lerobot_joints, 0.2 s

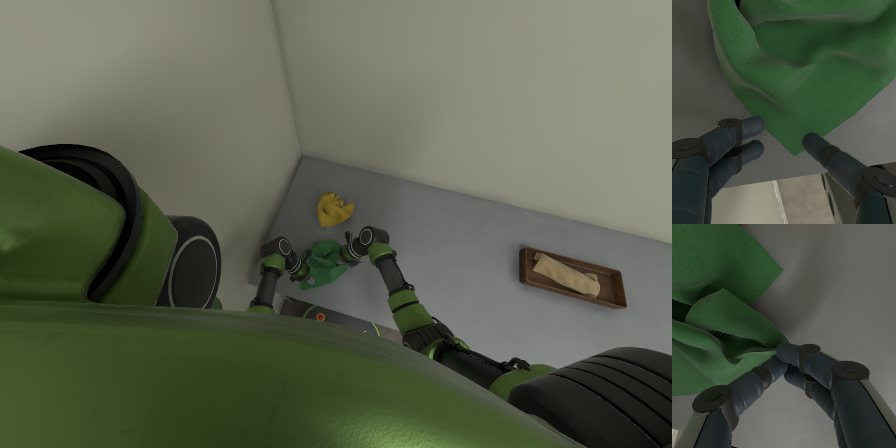R joints -34 2 75 41 -78 84, 355 50 851, 0 0 -100, 51 -86 0, 0, tips 0 -6 146, 12 2 146, -12 7 147. L joints 16 -25 98 33 -94 55, 244 204 845, 1 0 -100, -26 -96 0, 31, tips 0 24 146, 12 -24 147, -12 -24 147. Torso joints 822. Base. Head 18 66. Camera 89 19 1804, 39 13 -91, 30 -95 0
{"right_j1.pos": -34.1, "right_j2.pos": 1.7, "right_j3.pos": 75.1, "right_j4.pos": 40.9, "right_j5.pos": -77.5, "right_j6.pos": 84.0, "right_grip.pos": 0, "right_thumb_x.pos": 0.0, "right_thumb_y.pos": -5.6, "right_thumb_z.pos": 146.1, "right_index_x.pos": 11.5, "right_index_y.pos": 2.5, "right_index_z.pos": 146.0, "right_middle_x.pos": -11.5, "right_middle_y.pos": 6.6, "right_middle_z.pos": 147.1, "left_j1.pos": 15.6, "left_j2.pos": -25.5, "left_j3.pos": 97.8, "left_j4.pos": 33.5, "left_j5.pos": -94.3, "left_j6.pos": 55.0, "left_grip.pos": 25, "left_thumb_x.pos": 0.0, "left_thumb_y.pos": 24.2, "left_thumb_z.pos": 145.6, "left_index_x.pos": 11.5, "left_index_y.pos": -23.8, "left_index_z.pos": 146.6, "left_middle_x.pos": -11.5, "left_middle_y.pos": -24.0, "left_middle_z.pos": 146.7, "t1.pos": 821.5, "forward.pos": 0.0, "left.pos": 0.0, "turn_left.pos": 0.0, "pan.pos": 17.8, "tilt.pos": 65.6}

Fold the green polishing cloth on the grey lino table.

{"right_j1.pos": -34.1, "right_j2.pos": 1.7, "right_j3.pos": 75.1, "right_j4.pos": 40.9, "right_j5.pos": -77.5, "right_j6.pos": 84.0, "right_grip.pos": 0, "right_thumb_x.pos": 0.0, "right_thumb_y.pos": 4.5, "right_thumb_z.pos": 141.4, "right_index_x.pos": 11.5, "right_index_y.pos": -2.0, "right_index_z.pos": 144.1, "right_middle_x.pos": -11.5, "right_middle_y.pos": -2.3, "right_middle_z.pos": 143.4, "left_j1.pos": 15.1, "left_j2.pos": -25.2, "left_j3.pos": 96.6, "left_j4.pos": 33.9, "left_j5.pos": -93.5, "left_j6.pos": 55.5, "left_grip.pos": 25, "left_thumb_x.pos": 0.0, "left_thumb_y.pos": 24.8, "left_thumb_z.pos": 145.7, "left_index_x.pos": 11.5, "left_index_y.pos": -24.8, "left_index_z.pos": 146.3, "left_middle_x.pos": -11.5, "left_middle_y.pos": -24.2, "left_middle_z.pos": 146.8, "t1.pos": 821.5, "forward.pos": -0.1, "left.pos": -0.1, "turn_left.pos": 0.0, "pan.pos": 17.8, "tilt.pos": 65.6}
